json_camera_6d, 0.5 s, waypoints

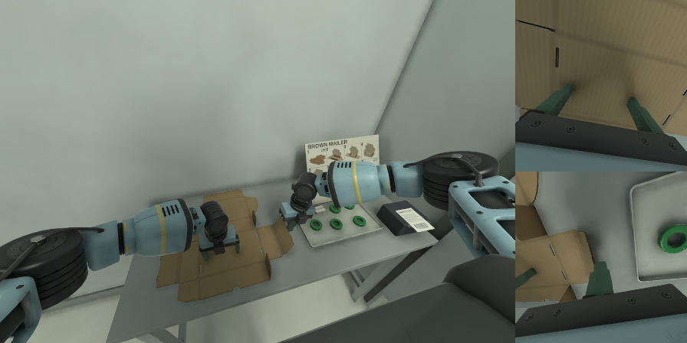R 123 214 654, -14 80 58, 96 -4 29, 0. L -129 297 622, 0 80 61, 97 -15 20, 100. Base. Head -15 37. Camera 628, 0 -80 -61
{"right": {"position": [0.123, 0.214, 0.654], "rotation": [-0.252, -0.594, 0.764, 0.957, -0.035, 0.288], "gripper": 0.000}, "left": {"position": [-0.129, 0.297, 0.622], "rotation": [-0.248, -0.586, 0.771, 0.969, -0.151, 0.197], "gripper": 0.100}, "base": [0.000, 0.000, 0.000], "head": [-0.255, 0.653]}

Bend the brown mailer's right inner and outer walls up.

{"right": {"position": [0.090, 0.233, 0.659], "rotation": [-0.258, -0.593, 0.762, 0.896, 0.149, 0.419], "gripper": 0.000}, "left": {"position": [-0.128, 0.305, 0.628], "rotation": [-0.249, -0.583, 0.773, 0.968, -0.151, 0.198], "gripper": 0.100}, "base": [0.000, 0.000, 0.000], "head": [-0.254, 0.653]}
